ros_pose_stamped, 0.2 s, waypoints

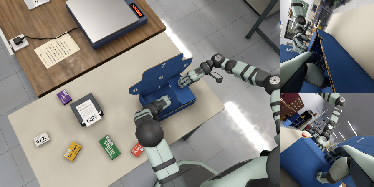R 546 -113 70, -1 61 -79, -3 79 61, 43, tips 13 12 104, 17 67 105, 3 68 105, -11 66 102. L 518 22 18, 25 -8 -97, -14 98 -11, 29, tips 13 -19 104, 18 -61 106, 4 -60 105, -10 -61 102. Base. Camera 211 340 1210, 32 -19 -93, -45 -89 3
right_pose: {position: {x: 0.5464, y: -0.1133, z: 0.0699}, orientation: {x: 0.015, y: -0.947, z: -0.321, w: 0.001}}
right_gripper: {position: 0.0430}
right_thumb: {thumb_x: 0.0127, thumb_y: 0.0123, thumb_z: 0.1044}
right_index: {index_x: 0.0174, index_y: 0.0673, index_z: 0.1052}
right_middle: {middle_x: 0.0033, middle_y: 0.0685, middle_z: 0.1049}
right_ring: {ring_x: -0.0106, ring_y: 0.0662, ring_z: 0.1022}
left_pose: {position: {x: 0.5183, y: 0.0223, z: 0.0180}, orientation: {x: -0.078, y: 0.988, z: -0.048, w: 0.123}}
left_gripper: {position: 0.0294}
left_thumb: {thumb_x: 0.0128, thumb_y: -0.0186, thumb_z: 0.1045}
left_index: {index_x: 0.0178, index_y: -0.0609, index_z: 0.1058}
left_middle: {middle_x: 0.0038, middle_y: -0.0605, middle_z: 0.1051}
left_ring: {ring_x: -0.0105, ring_y: -0.0608, ring_z: 0.1024}
base: {forward: 0.0000, left: 0.0000, turn_left: 0.000}

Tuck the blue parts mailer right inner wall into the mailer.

right_pose: {position: {x: 0.5482, y: -0.1143, z: 0.0559}, orientation: {x: 0.015, y: -0.983, z: -0.185, w: 0.002}}
right_gripper: {position: 0.0392}
right_thumb: {thumb_x: 0.0127, thumb_y: 0.0185, thumb_z: 0.1044}
right_index: {index_x: 0.0174, index_y: 0.0696, index_z: 0.1051}
right_middle: {middle_x: 0.0033, middle_y: 0.0707, middle_z: 0.1050}
right_ring: {ring_x: -0.0106, ring_y: 0.0642, ring_z: 0.1022}
left_pose: {position: {x: 0.5163, y: 0.0227, z: -0.0003}, orientation: {x: -0.073, y: 0.990, z: -0.054, w: 0.109}}
left_gripper: {position: 0.0317}
left_thumb: {thumb_x: 0.0207, thumb_y: -0.0172, thumb_z: 0.1048}
left_index: {index_x: 0.0178, index_y: -0.0608, index_z: 0.1058}
left_middle: {middle_x: 0.0038, middle_y: -0.0606, middle_z: 0.1051}
left_ring: {ring_x: -0.0104, ring_y: -0.0604, ring_z: 0.1025}
